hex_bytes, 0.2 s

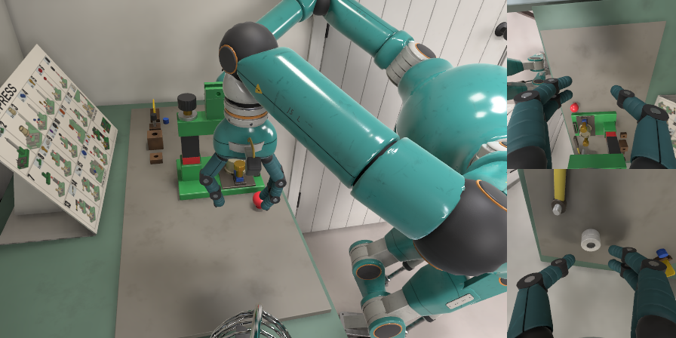R -72 531 1028, -29 87 41, -82 0 -58, 49, tips 0 -33 145, 12 32 147, -12 33 146. L 2 393 439, 0 100 0, -99 0 -11, 56, tips 0 37 145, 12 -36 147, -12 -36 147. Base. Camera 599, 3 61 80, 100 -5 0

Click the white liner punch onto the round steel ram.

8608068A6800800800C3E8008D37C78007607D48007627E18008008008008008008CF800800800800800800800800800800800800
